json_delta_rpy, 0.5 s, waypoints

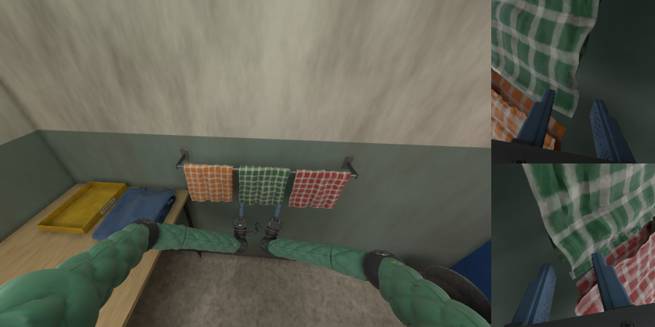R 833 -77 56, 79 -20 58, -60 -3 80, 39. L 826 126 41, 80 4 60, 60 3 -80, 38. Base. Head 8 35. Camera 153 13 822, 81 11 -58, 14 -99 0

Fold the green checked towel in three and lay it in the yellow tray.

{"right": {"position": {"x": 11.5, "y": 0.1, "z": 9.2}, "rotation": {"roll": 0.1, "pitch": -0.4, "yaw": 0.0}}, "left": {"position": {"x": 12.6, "y": -0.2, "z": 9.4}, "rotation": {"roll": 0.0, "pitch": -0.1, "yaw": 0.0}}, "base": {"forward": 0.0, "left": -0.1, "turn_left": 0.0}}
